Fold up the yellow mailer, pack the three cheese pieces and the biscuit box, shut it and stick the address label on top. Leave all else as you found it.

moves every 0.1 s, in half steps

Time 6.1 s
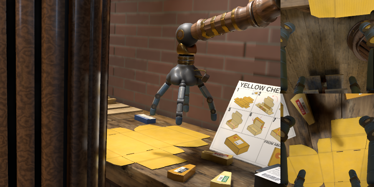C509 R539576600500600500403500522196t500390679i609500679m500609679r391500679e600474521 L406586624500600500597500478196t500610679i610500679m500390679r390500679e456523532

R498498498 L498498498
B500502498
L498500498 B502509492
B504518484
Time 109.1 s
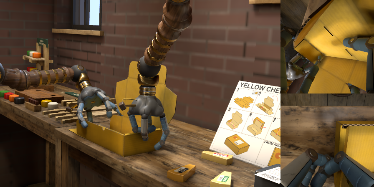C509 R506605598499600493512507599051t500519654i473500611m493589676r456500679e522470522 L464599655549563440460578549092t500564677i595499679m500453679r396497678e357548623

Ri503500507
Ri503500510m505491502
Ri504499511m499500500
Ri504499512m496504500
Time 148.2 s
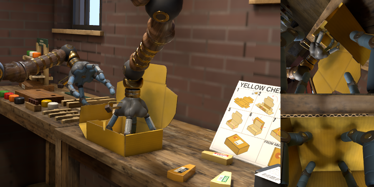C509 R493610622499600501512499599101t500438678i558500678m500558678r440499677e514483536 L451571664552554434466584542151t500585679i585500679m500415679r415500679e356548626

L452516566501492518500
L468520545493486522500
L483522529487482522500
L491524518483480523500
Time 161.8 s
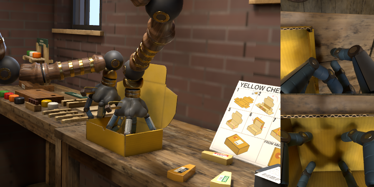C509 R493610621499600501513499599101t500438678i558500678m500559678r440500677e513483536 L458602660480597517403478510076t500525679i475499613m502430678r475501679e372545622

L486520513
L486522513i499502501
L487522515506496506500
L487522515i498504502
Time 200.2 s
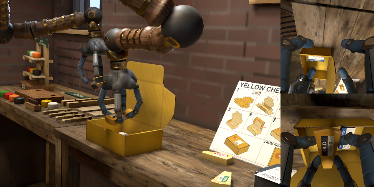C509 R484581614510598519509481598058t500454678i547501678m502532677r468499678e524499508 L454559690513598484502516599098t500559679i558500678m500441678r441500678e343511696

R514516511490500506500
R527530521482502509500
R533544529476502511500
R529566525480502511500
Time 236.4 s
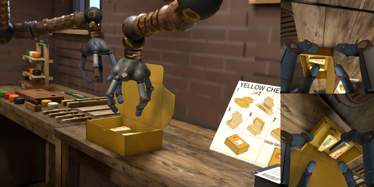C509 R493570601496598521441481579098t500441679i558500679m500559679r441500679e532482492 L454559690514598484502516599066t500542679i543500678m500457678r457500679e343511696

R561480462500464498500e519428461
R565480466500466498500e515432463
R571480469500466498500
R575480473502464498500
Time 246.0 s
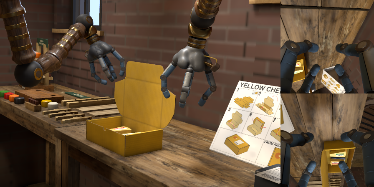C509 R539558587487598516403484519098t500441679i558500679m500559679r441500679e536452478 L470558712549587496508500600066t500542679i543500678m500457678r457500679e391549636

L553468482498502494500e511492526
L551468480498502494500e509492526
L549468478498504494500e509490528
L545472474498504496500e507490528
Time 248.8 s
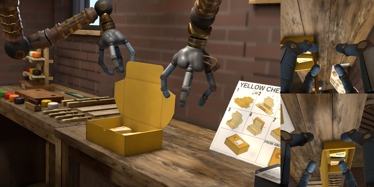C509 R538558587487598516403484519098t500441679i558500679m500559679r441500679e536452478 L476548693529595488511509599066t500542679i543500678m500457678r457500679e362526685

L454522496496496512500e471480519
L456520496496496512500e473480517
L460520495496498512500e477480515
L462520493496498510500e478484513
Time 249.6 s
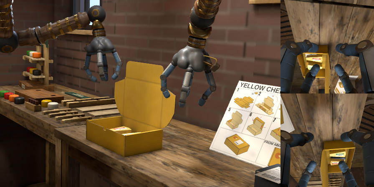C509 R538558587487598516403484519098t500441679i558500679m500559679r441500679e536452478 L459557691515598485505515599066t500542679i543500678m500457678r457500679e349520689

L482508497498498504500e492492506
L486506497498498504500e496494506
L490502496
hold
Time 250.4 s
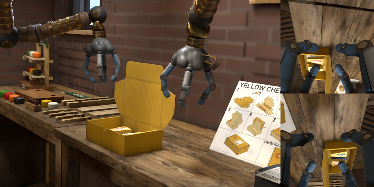C509 R539558591489598515403487519095t500444679i556500679m500558679r442500679e538452483 L460558690511598487503513599066t500542679i543500678m500457678r457500679e350514695

R473494577492504492500t500513500i488500500m500488500r512500500 L566494456508496504500e578456549
R453496584494504494500t500506500i494500500m500489500r511500500 L570496433506494504500
R437498582496506496500t500504500i494500500m500495500r505500500e508504596 L567498419504492502500
R433498577498510498500i498500500m500499500r501500500e503504590 L561498416502490502500
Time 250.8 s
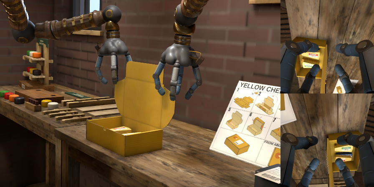C509 R530558609493599510403491523071t500455679i546500679m500545679r455500679e540451503 L475558678508599492498509600066t500542679i543500678m500457678r457500679e368510701

R440496566498514498500t500506498i493500498m500496498r505500498 L551496426502486502500e578496501
R461498541500524500500t500501500i498500500m500498500r502500500 L530496455502476500500e546480510
R481498517502532500500i499500500 L511498482500468498500e516494501
R492498502502536500500 L502498490498464498500e502516488
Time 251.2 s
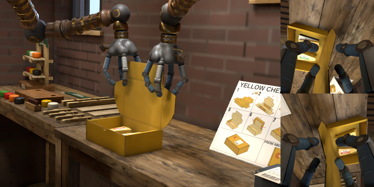C509 R522558619496599510408492540066t500458679i542500679m500543678r458500679e540452514 L483558668508599494481507598066t500542679i543500678m500457678r457500679e379509702

R494498500502538502500 L500498492498462498500
R494498496502538502500 L498498492498462498500e498514488
R492500492502536500500 L494500490500464496500e494494504
R488502492504536500500 L490502488500464496500e490500502
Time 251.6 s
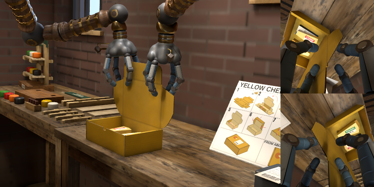C509 R520558619499599512423491564066t500457679i542500679m501543679r457500679e540454513 L482558666512599496454509588066t500543679i543500678m501457678r457500679e377511700

R484502491506536502500 L487502486498464496500e487518486
R482502491506536502500m498500500 L489502482496466494500
R478502493508532504500m496500500 L491502478494468494500m496500501
R472504495508524508500t500501499 L491502472490474494500m495499501
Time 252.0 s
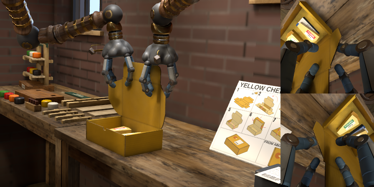C509 R517558617501599516442487581065t500457679i542500679m503541678r457500679e540457509 L480558663516599497434513574065t500543679i543500678m503459678r457500679e373516696

R466504497509518514500m495502501 L491504466486484495500
R462504501509510516500m496502501 L495506460486490495500m495498501
R462506503510504512500 L495506460486494493500
R462512495516502503500m498502500 L487512464493498486500m497498500
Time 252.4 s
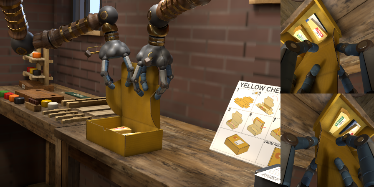C509 R511559618495598522450479584067t500456679i542500679m499542679r457500679e538463504 L479559657521597491429522567066t500544679i543500678m499458679r457500679e368523689

R461516483524500493500 L477516465501502478500m498498500e431522469
R459520473528498487500t500503500 L467520465509502470500t500498500m499498500e408496489
R457524468531496483500m501500500 L461524465511504466500m500499500e392478500
R459530465533496481500m502499500 L459528469511504466500t500497500m502500500e390462510
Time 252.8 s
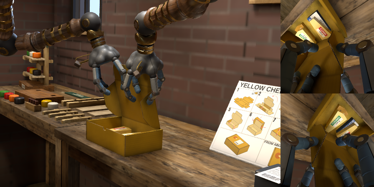C509 R503563614502591540448467578068t500457679i542500679m498544679r457500679e534473489 L473563650541591494435533569068t500544679i543500678m497456679r457500679e348523686

R463534467533494481500 L461534473511506466500e399446518
R469536469531492483500 L465538477507508466500e407442515
R473536473530492487500t500502500 L467536481503508468500m501501499e416450505
R479530479526494491500 L474528487503508476500e438464498
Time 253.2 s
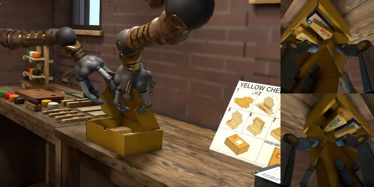C509 R497570608511579561439457567066t500458679i542500679m500543679r457500679e522490469 L467570645562578498448543574066t500542679i543500678m499456679r457500679e327512688

R485522485518494493500 L482520491501506484500m501501500e462476499
R494512490 L490512494500504490500e482486503
R498504496504498500500 Lt500499499e496494502
R498500500 L500500500498500500500
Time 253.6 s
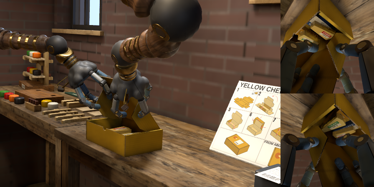C509 R495573606511573567436454561065t500458679i542500679m500543679r457500679e516495462 L464573644569573497454546576066t500542679i543500678m500457679r457500679e321508688

R498500500
R498500498t500500499
R501494486498498498500
R501484472498494494500
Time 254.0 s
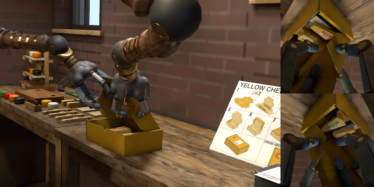C509 R495572605511573567436454561066t500458679i542500679m500543679r457500679e516494461 L464573644568573497454547576066t500542679i543500678m500457679r457500679e322508688

R496468458498490490500
R496456444498488490500t500499501
R518464431498492494500
R539480427496496496500 Lr501501500
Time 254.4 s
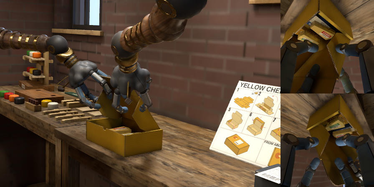C509 R496565594512574567429460557066t500457679i542500679m500543679r457500679e517481452 L464573644568573497454547576065t500542678i543500678m500457679r457500679e322508688

R547490430494498498500
R544494438
R532496455496500500500
R521496469 Lt500500501
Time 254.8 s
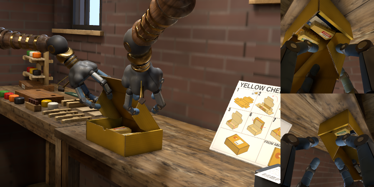C509 R506564580512576564428462558066t500457679i542500679m500543679r457500679e517466443 L464573644568573497454547576066t500542678i543500678m500457679r457500679e322508688

R509496484 L498500498
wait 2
R498500500
hold
Lt500499499
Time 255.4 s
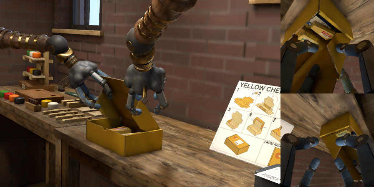C509 R507563579512576564428462558066t500457679i542500679m500543679r457500679e517463442 L464573644568573497454547576066t500543679i543500678m500457679r457500679e322508688

R502490502498500500500t500495500i506500500m500505500r495500500
R508476506496500504500t500489500i511500500m500511500r489500500
R518456511494498508500t500484500i516500500m500516500r484500500e537426533 Lr502500499
R531436517492496512500t500483500i518500500m500518500r482500500e540402541
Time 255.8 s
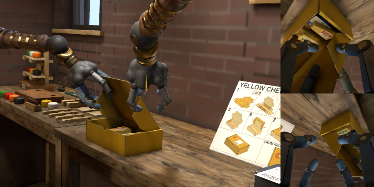C509 R509558580509578562429462559085t500447679i551500679m500552679r448500679e521455446 L464573644568573497454547576066t500543679i543500678m500457679r457500679e322508688

R531422527491496516500t500482500i519500500m500519500r481500500e540392549
R519420535491498516500t500482500i519500500m500519500r481500500e536396561
R504424544491498516500t500482500i519500500m500519500r481500500e537388579
R472440557491496514500t500485500i517500500m500517500r483500500e537416593
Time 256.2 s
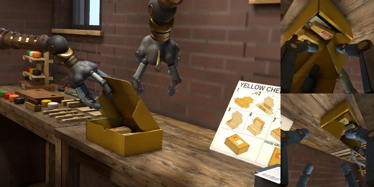C509 R513542587498583556433457560129t500425679i574500679m500574679r426500679e529432458 L464573644568573497454547576066t500543679i543500678m500457679r457500679e322508688

R443458570492496512500
R425472577492498512500
R423476575494498510500 Lt500499500r502501500
R421484575496498508500e528524597
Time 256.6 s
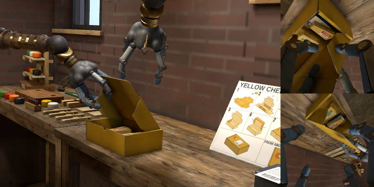C509 R499535603490585551435455562149t500416679i584500679m500585679r415500679e536429478 L464573644568573497454547576066t500543679i543500678m500457679r457499679e322508688

R421494575498498504500e524534603
R423502575
R427506571 L498498498
R440512544 L488490502504504500500e505472526
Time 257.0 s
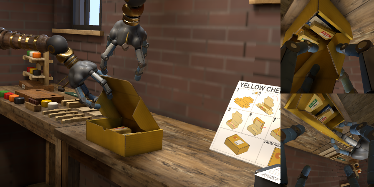C509 R482535620488586550436455562149t500416679i584500679m500585679r415500679e541439500 L464573644568573497454547576066t500543679i543500678m500457679r457499679e322508688

R451518516 L474480507508508500500e504442550
R464520493 L456464508510510500500r502501499e498412566
R473520481 L442456512510510502500t500501500e484400559
R485512485 L433464536506508504500e463392539
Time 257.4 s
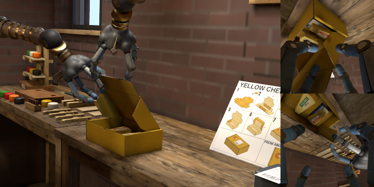C509 R474539621488586550436455562149t500416679i584500679m500585679r415500679e541447505 L456566647568574497459541581065t500542679i543500678m500457679r458500679e320491699

R494502492500500502500 L434482562504504504500e453388528
L449492578504504506500r499500500e477388533
R498500496t500499500 L473496581504508510500e512392546
R494508488502498502500t500499499 L519498575506516512500e560418558
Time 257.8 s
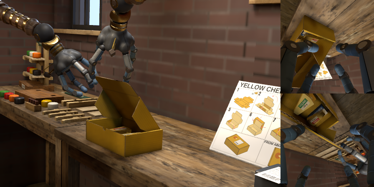C509 R473540621487586550436454562150t500416679i585500679m500585679r415500679e541448505 L444564663564577497461536584066t500543679i543500678m500457679r458501678e314467706

R483518479504494504500 L561502570511522514500e596446565
R471530467510490508500 L580502565511524514500e612460560
R462540459514486511500t500499500 L582502563511524514500e616458552
R454544456519482515500 L578500563511524514500e632438547
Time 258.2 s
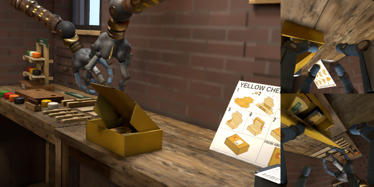C509 R468546615479582554434448554150t500415678i584500679m500585679r415500679e539456496 L460565678555583492473527593066t500543679i543500678m500457679r458501678e336456719

R452546458521480517500 L580500561511524514500e632438539
R457552462521478519500 L586506553511524514500e629464525
R463556467519478519500 L589512535509524514500e639474515
R469556471519478515500 L590518503508522512500e640482507
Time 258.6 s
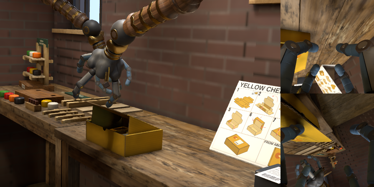C509 R458557608460569560434433534151t500415679i585500679m500585679r415500679e536463486 L478567689544589488489518598066t500543679i543500678m500457679r458501678e365446725

R475554475517480513500 L589526471508518510500e636502497
R481542479512484512500 L582530447508514508500
R487526484508490508500 L576528437506514508500
R492512490504494504500 L574530435506514508500
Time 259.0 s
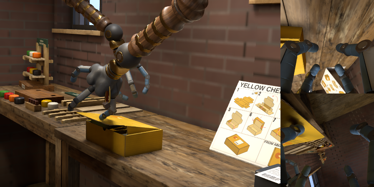C509 R453566604448559562436425519151t500415679i585500679m500585679r415500679e537463490 L497574681536593487501514599066t500543679i543500678m500457679r458501678e392448723

R496502496500498502500 L574530435506512506500
R498500498 L574530435506512506500e613528460
Rt500500501 L576530437506512506500e614526452
L572528441506512506500e600528450
